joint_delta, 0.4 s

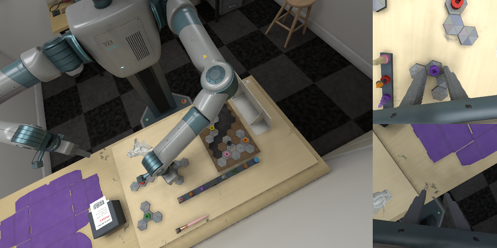R joints 112 87 -117 140 -93 86 -87, 358 -423 977, 0 0 -100, -65 -76 0, 42. L joints 91 1 -109 78 95 -71 1, 611 -87 885, 0 0 -100, -97 -25 0, 42. Torso joints 741. Base. Camera 778 36 1700, -40 5 -91, 43 89 -14

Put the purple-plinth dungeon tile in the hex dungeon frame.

L487495494491487507504460 B500500500
